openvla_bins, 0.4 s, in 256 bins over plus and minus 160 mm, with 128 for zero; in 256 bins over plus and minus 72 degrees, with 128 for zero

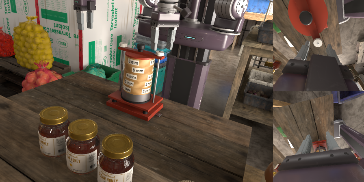R -240 -302 1023, -9 90 43, 51 -33 79, 50. L 95 -169 823, -8 90 42, 88 -13 46, 60. Base. Camera 1241, 9 -90 -42

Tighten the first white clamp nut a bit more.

128 128 128 128 128 128 136 184 119 107 128 128 128 163 128 128 128
